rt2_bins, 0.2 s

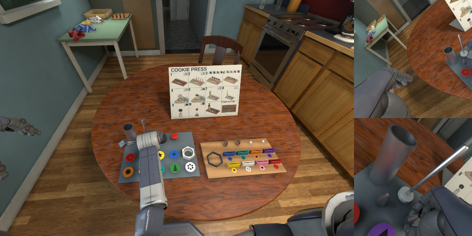R 503 86 775, 0 0 -100, 100 0 0, 6, tips 15 32 124, 16 60 125, 6 44 72, -10 40 64, -21 39 58. L 322 370 1082, 0 0 -100, -100 0 0, 96, tips 15 12 123, 21 -106 124, 4 -106 125, -13 -107 122, -28 -104 102. Base. Camera 112 -4 1392, 68 -6 -73, -8 -100 0

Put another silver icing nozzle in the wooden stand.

0 128 127 140 128 128 128 255 128 128 128 128 128 128 128 128 126 128 128 126 128 128 127 128 128 128 128 128 128 0 128 128 128 128 128 128 128 128 128 128 128 128 128 128 128 128 128 128
